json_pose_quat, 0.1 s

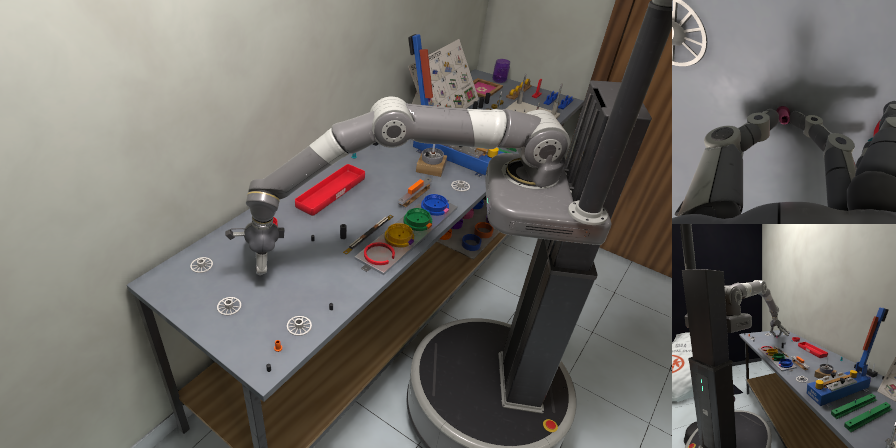R 801 147 832, 15 -5 -99, 33 -94 10, 13, tips 0 -19 176, 30 125 157, 0 17 178, -30 125 157. Base. Camera 355 1282 1949, 14 -77 -62, -98 -18 0
{"arm": {"position": [0.801, 0.147, 0.832], "rotation": [0.038, 0.982, 0.173, 0.069], "gripper": 0.013, "thumb": [0.000, -0.019, 0.176], "index": [0.030, 0.125, 0.157], "middle": [0.000, 0.017, 0.178], "ring": [-0.030, 0.125, 0.157]}, "base": [0.000, 0.000, 0.000]}

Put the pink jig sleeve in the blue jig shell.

{"arm": {"gripper": 0.000, "thumb": [0.000, -0.017, 0.175], "index": [0.030, 0.125, 0.156], "middle": [0.000, 0.014, 0.177]}}
